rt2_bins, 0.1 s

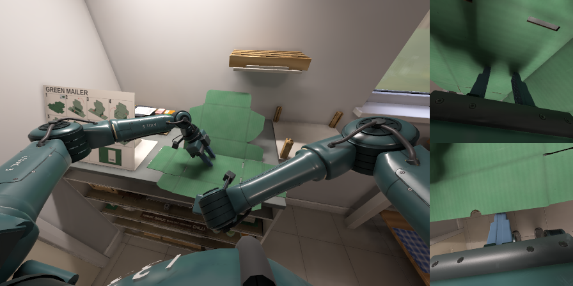R 337 65 -4, 43 12 -90, 2 -99 -12, 0. L 528 119 18, 0 -51 -86, 100 0 0, 40. Base. Head 12 40. Camera 111 16 462, 76 16 -64, 20 -98 0

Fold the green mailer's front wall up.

0 129 128 130 132 127 130 255 128 128 128 128 128 128 162 128 128 128 128 128
